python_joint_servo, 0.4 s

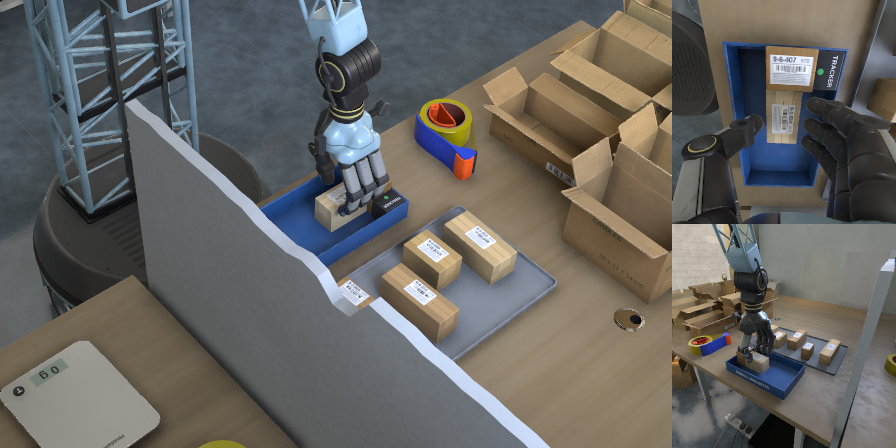R joints 2 42 5 115 -8 23 8, 651 21 80, 1 0 -100, 100 1 1, 55, tips 0 -41 175, 30 37 178, 0 37 178, -30 37 178. Torso joints 529. Base. Camera 1669 -936 1448, -51 47 -72, 65 76 4
arm.servo_j([0.036, 0.732, 0.084, 1.999, -0.131, 0.409, 0.140])
arm.gripper.move(0.055)
arm.move_thumb(0.000, -0.041, 0.175)
arm.move_index(0.030, 0.037, 0.178)
arm.move_middle(0.000, 0.037, 0.178)
arm.move_ring(-0.030, 0.037, 0.178)
torso.move(0.529)
base.move(0.000, 0.000, 0.000)

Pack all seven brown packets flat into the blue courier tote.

arm.servo_j([0.119, 0.751, 0.173, 1.872, -0.223, 0.529, -0.085])
arm.gripper.move(0.056)
arm.move_index(0.030, 0.038, 0.178)
arm.move_middle(0.000, 0.038, 0.178)
arm.move_ring(-0.030, 0.038, 0.178)
